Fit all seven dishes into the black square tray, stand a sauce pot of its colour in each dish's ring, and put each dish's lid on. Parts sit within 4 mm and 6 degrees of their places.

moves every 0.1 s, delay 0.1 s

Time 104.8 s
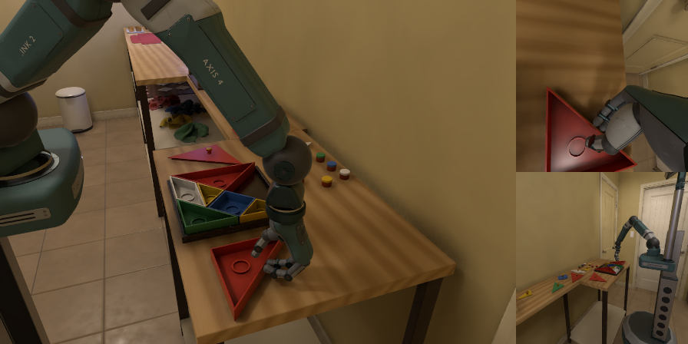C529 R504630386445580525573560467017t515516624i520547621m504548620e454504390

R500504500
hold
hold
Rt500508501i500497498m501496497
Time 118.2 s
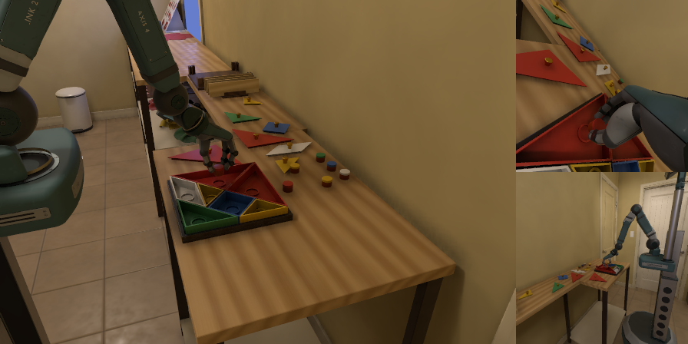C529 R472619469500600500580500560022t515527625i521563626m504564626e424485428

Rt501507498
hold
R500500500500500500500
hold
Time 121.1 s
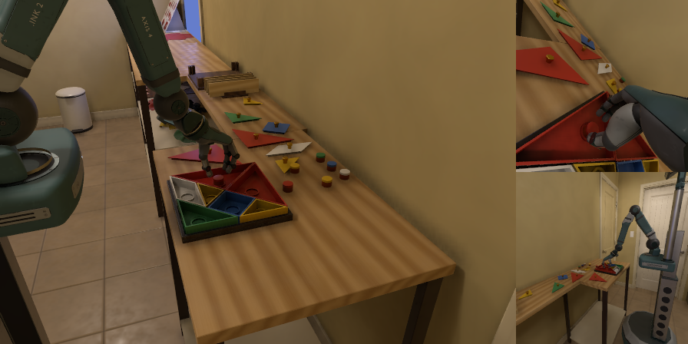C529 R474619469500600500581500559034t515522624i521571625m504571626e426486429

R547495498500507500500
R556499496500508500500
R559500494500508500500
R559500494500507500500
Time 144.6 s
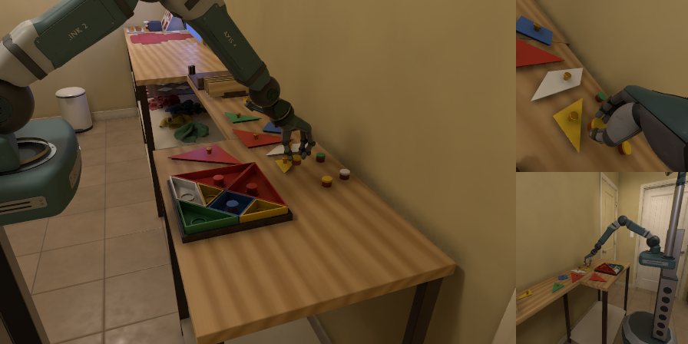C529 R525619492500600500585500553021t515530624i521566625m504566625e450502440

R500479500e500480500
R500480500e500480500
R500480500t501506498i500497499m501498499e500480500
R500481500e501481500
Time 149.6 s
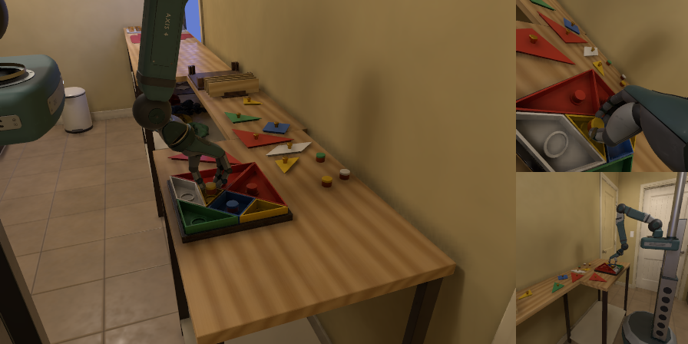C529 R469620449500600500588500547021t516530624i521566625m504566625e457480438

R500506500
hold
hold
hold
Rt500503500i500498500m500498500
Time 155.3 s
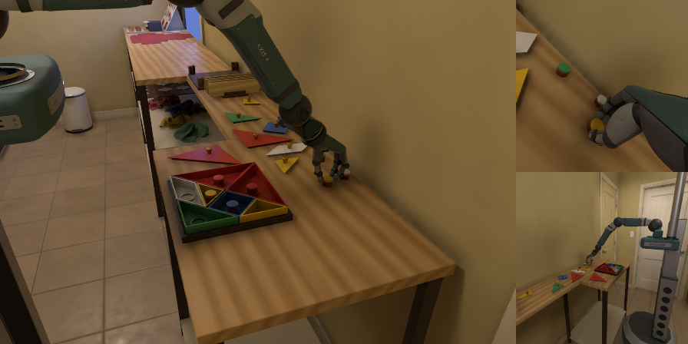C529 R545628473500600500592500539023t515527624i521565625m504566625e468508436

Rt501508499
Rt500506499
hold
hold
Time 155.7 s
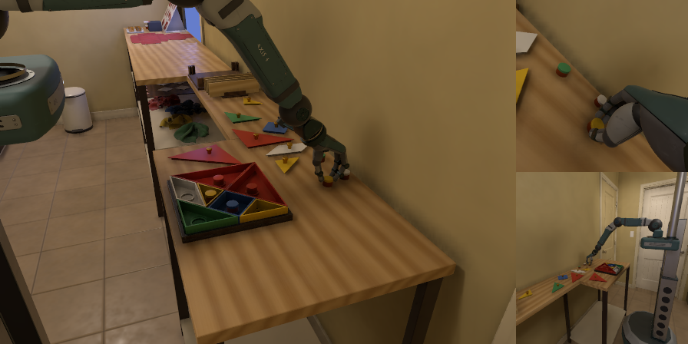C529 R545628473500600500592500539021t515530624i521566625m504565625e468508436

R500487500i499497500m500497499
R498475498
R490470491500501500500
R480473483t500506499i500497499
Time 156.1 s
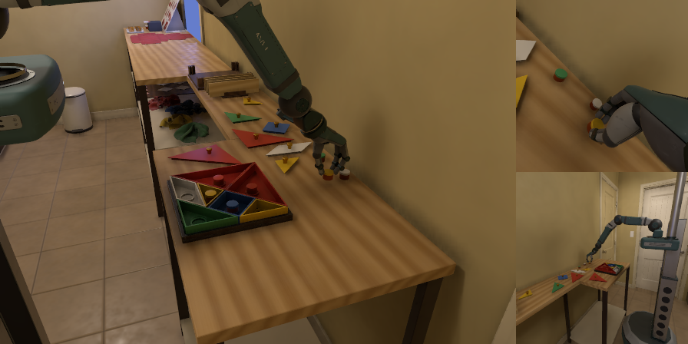C529 R544622472500600500592500539021t515530624i521565625m504565625e467503435

R470483474500502501500m501496499
R461495467500503501500t500507499
R458500465500503501500i500497499
R458500464500504501500
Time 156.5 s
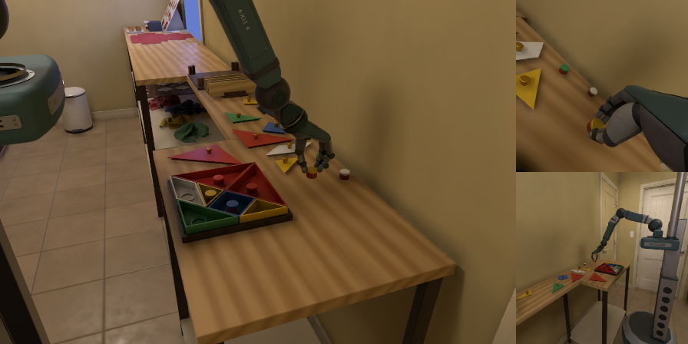C529 R527615458500600500594500535021t515530625i521565625m504565625e463485430

R458500463500504501500t500507498m500496499
R458501464500504500500
R460501466500504501500
R465502470499504501500
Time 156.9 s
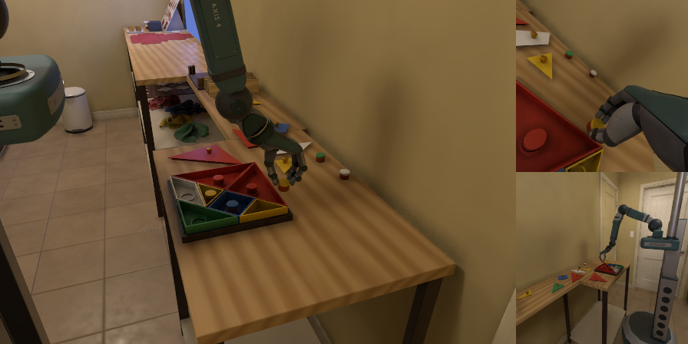C529 R509615443500600501596499529020t515530624i521565625m504565626e462478424

R476505478500503501500
R486508487500502501500
R494506493
hold
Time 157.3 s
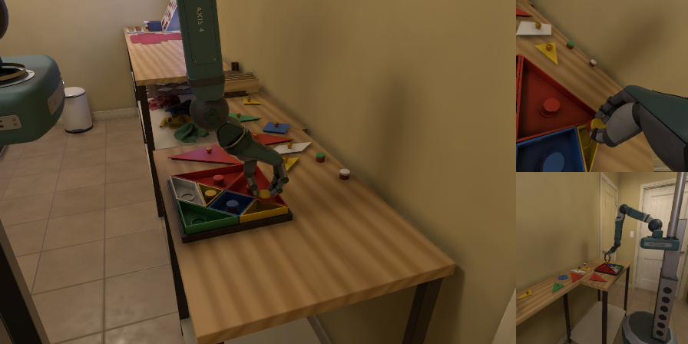C529 R502618436500600500597500525020t515530624i521565625m504565626e463478422

hold
R500500500500500500500
R500500500
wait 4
R497504497
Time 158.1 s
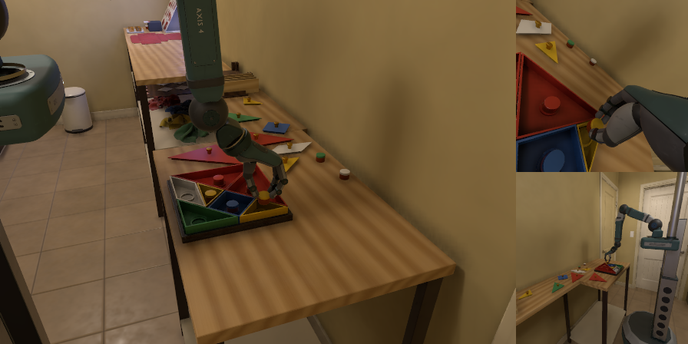C529 R502618436500600500597500525020t515530624i521565625m504565626e463478422

R494508494500501500500
R495511495
R498511498
hold
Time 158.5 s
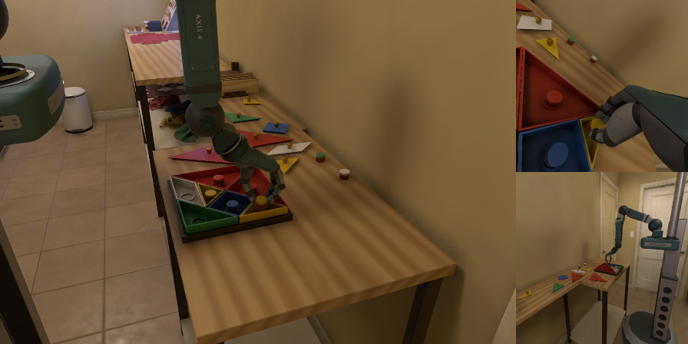C529 R500621434500600500597500524020t515530624i521565625m504565626e465482421

R500502500
hold
hold
Rt500505499i500498500
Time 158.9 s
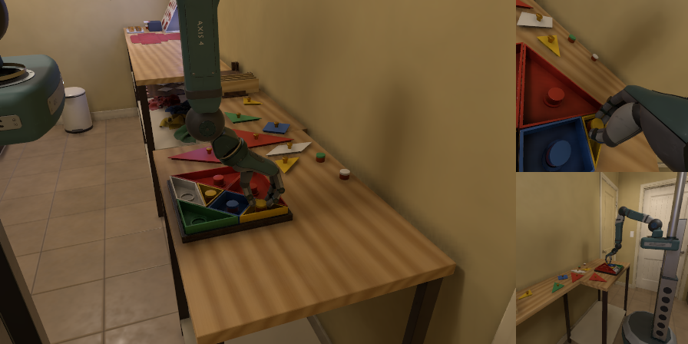C529 R500623434500600500597500524020t515530624i521565625m504565626e465482421

Rt500502500i500499500m500499500
Rt500499500i500501500m500501500
Rt500497500i500503500m500503500
Rt500496500i500505500m500505500
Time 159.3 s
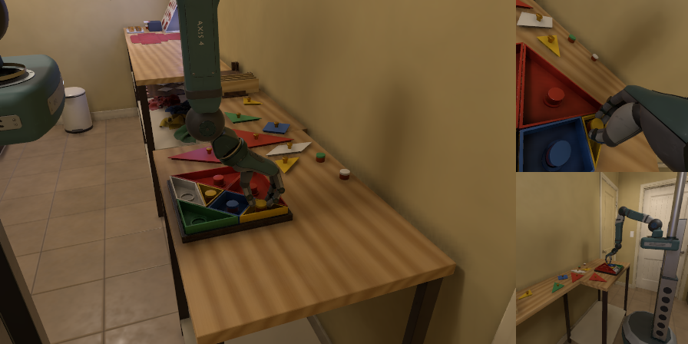C529 R500622434500600500597500524022t515529625i521566625m504566626e465482421

hold
Rt500497500i500501500
hold
Rm500500499
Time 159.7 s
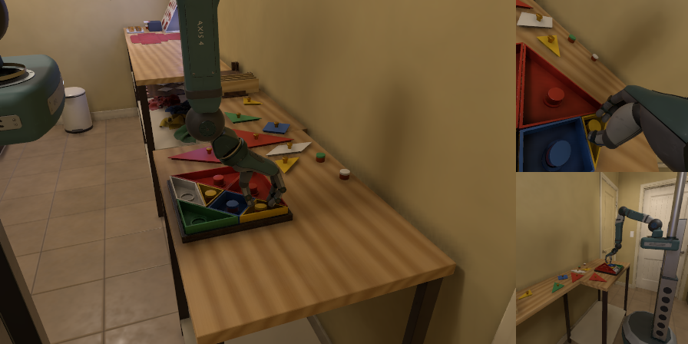C529 R500622434500600500597500524031t515524625i521569625m504570625e465482421

hold
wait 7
R501490499
R503482499
R502487500
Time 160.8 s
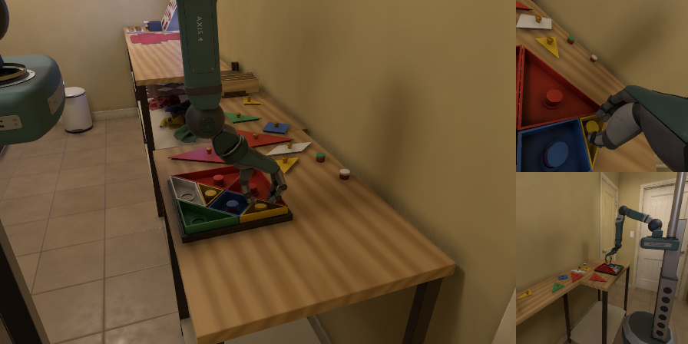C529 R501618434500600500597500524031t515524625i521569625m504570625e463478421

R500496500
hold
hold
Rt505502500i500505501m500500501
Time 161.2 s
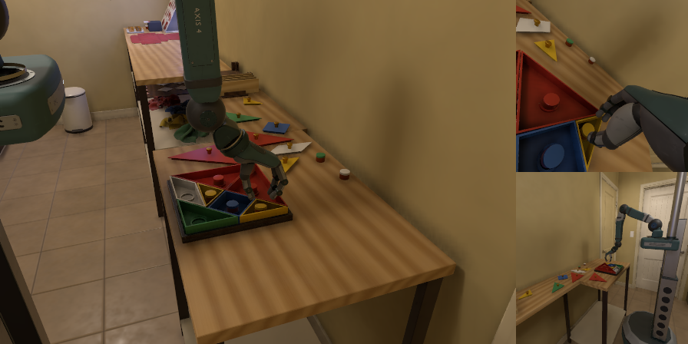C529 R501618434500600500597500524031t515524625i521569625m504570625e463477421

Rt529515497i501524500m500513504
Rt547535485i503549491m500536503
Rt546553468i504557479m500566488
Rt520560457i504548473m500565475
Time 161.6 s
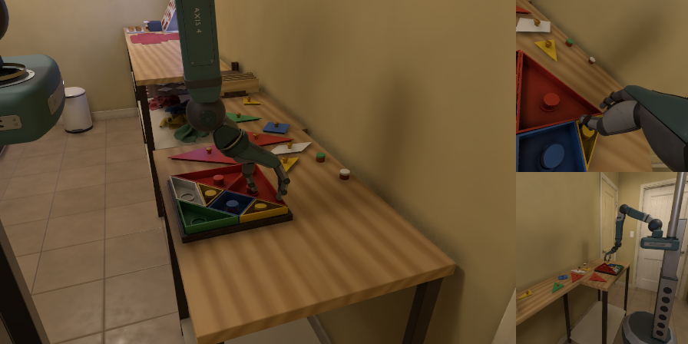C529 R501618434500600500597500524040t554545618i523605622m504595630e463477421

Rt495549462i502525482m500543476
Rt486528478i501512489
Rt491509495i499500500m500503497
Rt497494506i494478518m500478515
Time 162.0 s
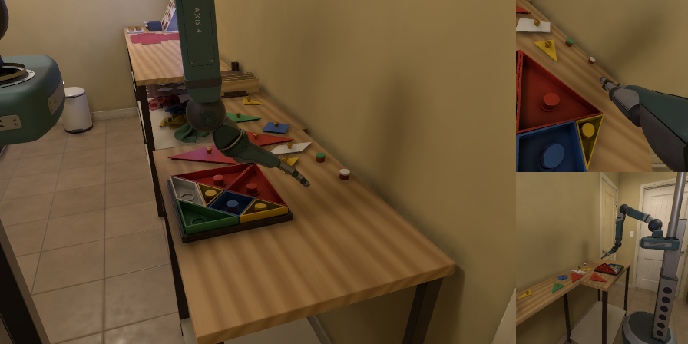C529 R501618434500600500597500524029t559602575i526642599m504651605e463477421

Rt494479513i491446529m500430518
Rt482465511i492420522m501402486
Rt467458501i497434508m502421457
Rt467459495i501461498m501463456
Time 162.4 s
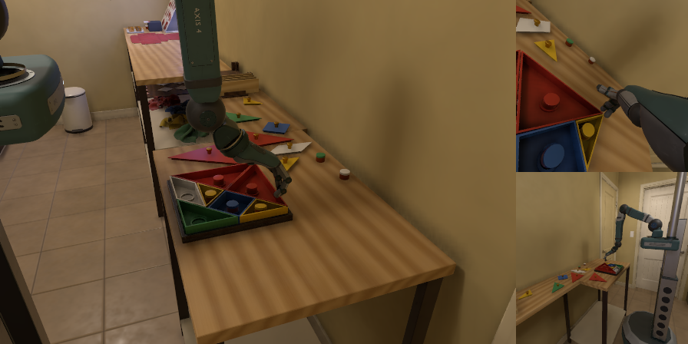C529 R501618434500600500597500524000t555589586i516577629m505562612e463477421

Rt468456494i500485498
Rt473459493m501499494
Rt475459491i499493498m501499498
R500503498500501500500t474458490i499492498m500499498
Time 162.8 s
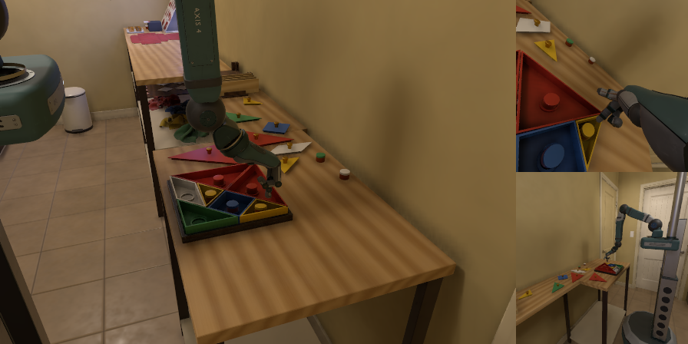C529 R501618434500600500597500524000t551587591i515562628m506543578e463477421

R500510495t476459491i498494498m500500497
R500513494500501500500t476459490i498495498m500501497
R500511497t475457489
R500506500t477458490i496495498
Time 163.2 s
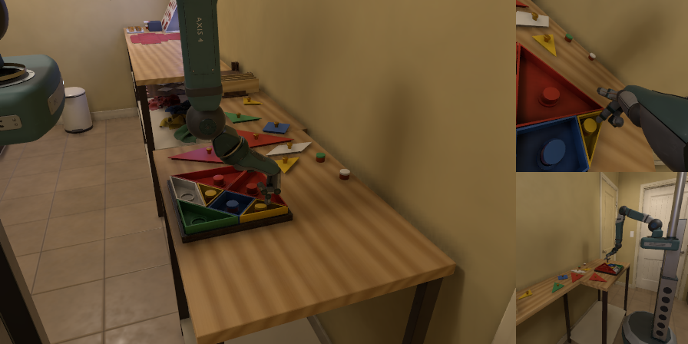C529 R501622432500600500597500523000t551587590i515562628m506544574e465482420

R500504502t478458490
R500502503500499500500t477457489
R500501504t479458490i495496498
R500498504500499500500t479458490
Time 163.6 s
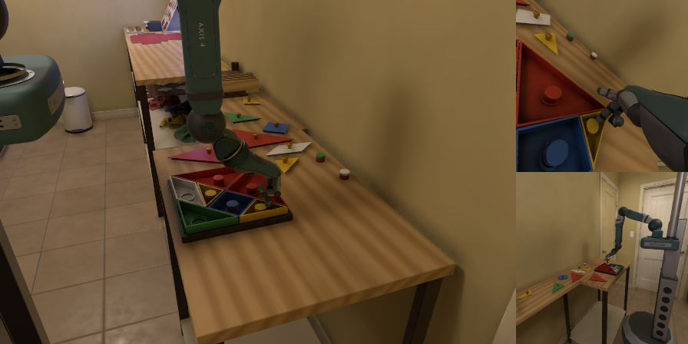C529 R501623433500600500597500524000t551587590i515562628m506544574e465483421

R500494503t480458490
R500489502t478456488
R500484501t478457489
R500485500t480458490
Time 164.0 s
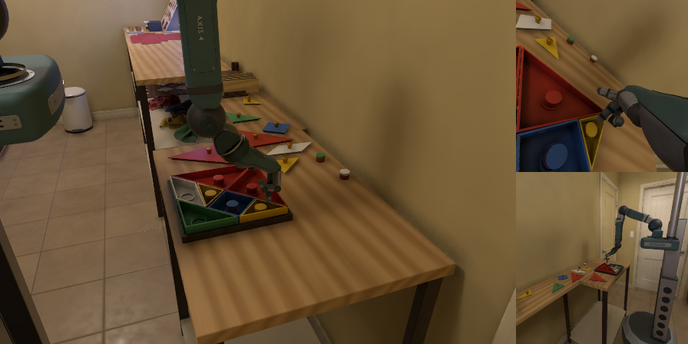C529 R501619435500600500597500524000t551587590i515563628m506544574e463478421

R500492500t480458490
Rt478456488
Rt479458490
Rt480458489
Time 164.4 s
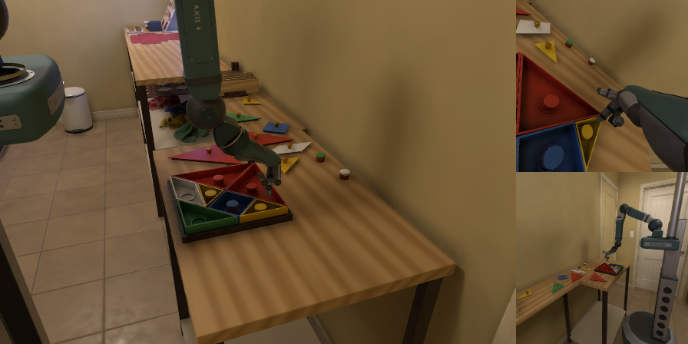C529 R501617435500600500597500524000t551587590i515563628m506544574e462477421

Rt482460493i495497498m500500501
Rt480456508i494509499m499500511
Rt478445523i496525499m498510531
Rt475422533i498534496m498539546
Rt471409535i499531495m498559537
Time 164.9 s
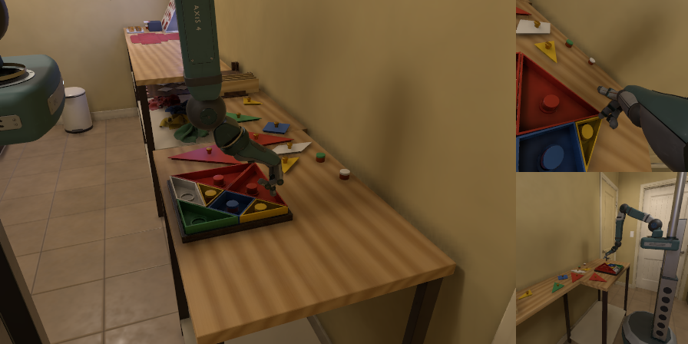C529 R501617435500600500597500524000t555590586i513578629m505547597e462477421

Rt468394536i500521495m498551518
Rt472396537i499513496m501524504
Rt472396537m502511500
Rt469393535i499505498
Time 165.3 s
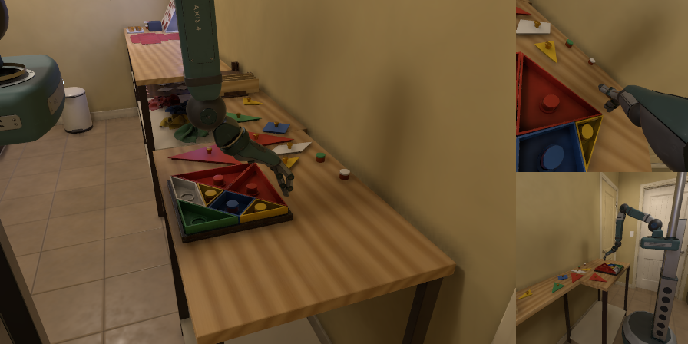C529 R501617435500600500597500524000t554591585i513604624m502603626e462477421

Rt470394535
R500500501t470403538i501498501m501498500
R506500509500498500500t468425536i501491502m501489499
R513500521500496500500t468425536i501491502
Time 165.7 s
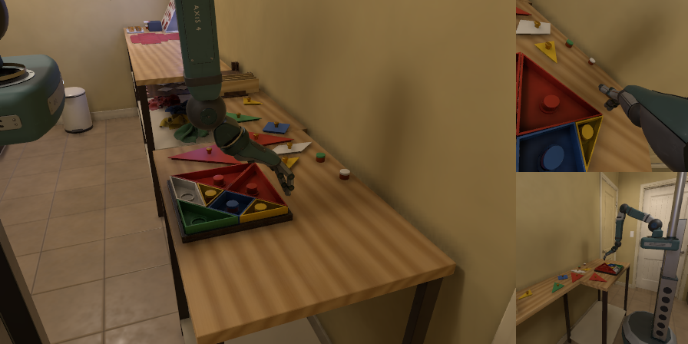C529 R501617435500600500597500525000t554591585i514604624m503604626e462477421

R520501533500494500500t468424537i500491503m501489500
R525501543500492500500t467424537i500494502m501488500
R529500549500492499500t467424537m501488500
R530500552500492499500t467424537i500499500m501488500
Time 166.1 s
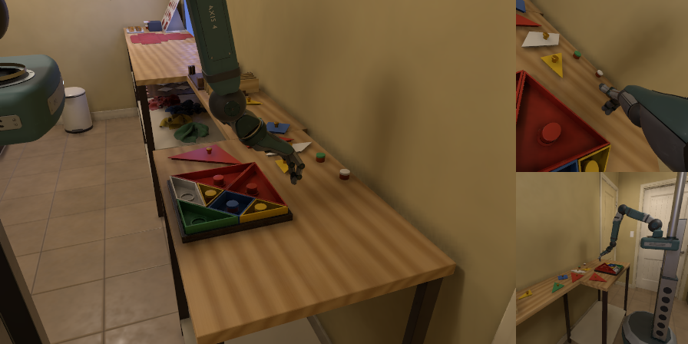C529 R512617453500600500593500536000t554591584i515593627m504586625e461481430

R531500553500493500500t467423537i500501499m501489500
R531501554501493500500t467423537i500503499m500495500
R530501553501494499500t467423537m500495500
R530500553501494499500t468419538i500503499m500494500
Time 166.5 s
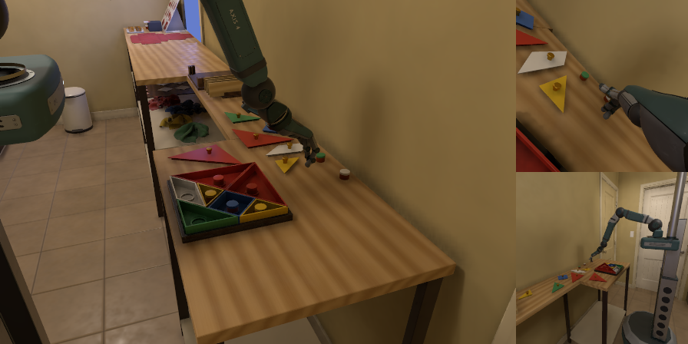C529 R526618477499600500589501546000t554591584i515592627m504578625e461490439

R531500553500494499500t470424539i498489501m501497500
R531501552500495499500t471424538i499490501
R529501549501496499500t469422539
R526501544501497499500t469421539i499496500
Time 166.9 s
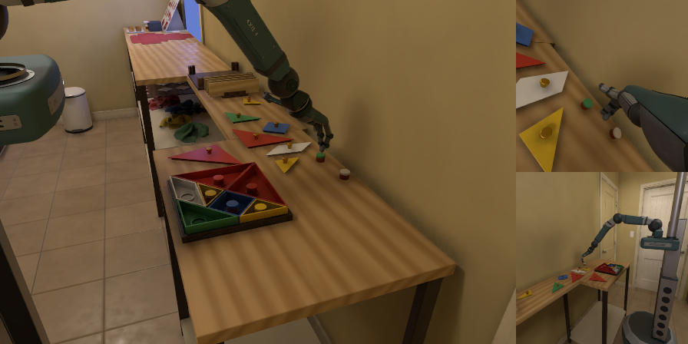C529 R539618499499600499585501553000t555591584i514583628m504575625e461506447

R519504533501498499500t469422539i499499500m500501500
R512508521501498499500t468421539i501498500
R506506510t468421539i499500500
R502503503t468423538i499497500
